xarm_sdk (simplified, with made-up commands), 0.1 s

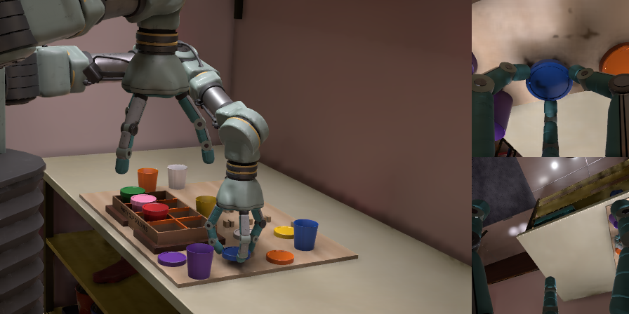R 449 57 311, 0 0 -100, 0 100 0, 142, tips 0 -82 147, 71 41 147, -71 41 147. L 438 414 39, 1 -1 -100, 39 92 -1, 49, tips 0 32 145, 30 -18 146, -27 -15 145. Base. Camera 1019 -914 598, -40 88 -25, 90 42 6
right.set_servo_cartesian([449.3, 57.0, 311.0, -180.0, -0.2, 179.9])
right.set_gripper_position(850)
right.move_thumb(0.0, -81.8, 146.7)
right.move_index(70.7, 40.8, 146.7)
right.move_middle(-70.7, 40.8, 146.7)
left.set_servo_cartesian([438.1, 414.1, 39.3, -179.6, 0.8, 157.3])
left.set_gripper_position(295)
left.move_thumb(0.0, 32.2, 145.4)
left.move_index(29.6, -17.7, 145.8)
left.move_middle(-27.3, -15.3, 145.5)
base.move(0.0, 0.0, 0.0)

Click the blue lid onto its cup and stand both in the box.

right.set_servo_cartesian([448.8, 57.0, 311.3, -180.0, -0.2, 179.9])
left.set_servo_cartesian([464.2, 467.3, 88.7, -177.9, 3.8, 157.4])
left.set_gripper_position(206)
left.move_thumb(0.0, 6.6, 134.0)
left.move_index(-3.7, 3.6, 127.9)
left.move_middle(3.6, 2.5, 128.7)
